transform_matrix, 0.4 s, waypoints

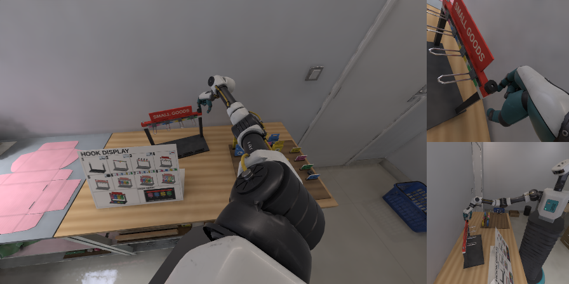R 510 -659 239, 16 -1 -99, 99 7 16, 25, tips 15 19 124, 14 74 125, 7 43 74, -10 40 66, -22 39 60. Base. Head -56 46. Camera 38 -74 732, 39 -57 -72, -82 -57 0
matrix: -0.071 0.985 0.157 0.510 0.997 0.073 -0.009 -0.659 -0.021 0.156 -0.988 0.239; gripper: 0.025; thumb: 0.015 0.019 0.124; index: 0.014 0.074 0.125; middle: 0.007 0.043 0.074; ring: -0.010 0.040 0.066; little: -0.022 0.039 0.060
base: 0.000 0.000 0.000
head: -0.970 0.802

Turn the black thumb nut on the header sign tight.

matrix: -0.072 0.985 0.157 0.499 0.997 0.075 -0.008 -0.659 -0.020 0.156 -0.988 0.239; gripper: 0.023; thumb: 0.015 0.018 0.124; index: 0.015 0.071 0.125; ring: -0.010 0.040 0.065; little: -0.021 0.039 0.060
head: -0.968 0.801
